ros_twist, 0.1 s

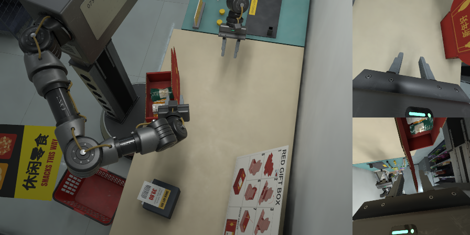R 435 -119 239, -43 75 -51, -87 -49 0, 40. L 523 199 169, 15 -60 -79, -97 -24 0, 42. Base. Camera 776 -540 1288, -26 31 -91, 88 47 -9

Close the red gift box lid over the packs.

right_twist: {linear: {x: -0.059, y: 0.115, z: -0.070}, angular: {x: -0.02, y: 0.02, z: -0.07}}
right_gripper: {position: 0.030}
left_twist: {linear: {x: 0.000, y: 0.000, z: 0.000}, angular: {x: 0.00, y: 0.00, z: 0.00}}
left_gripper: {position: 0.042}
cmd_vel: {linear: {x: 0.000, y: 0.000}, angular: {z: 0.00}}
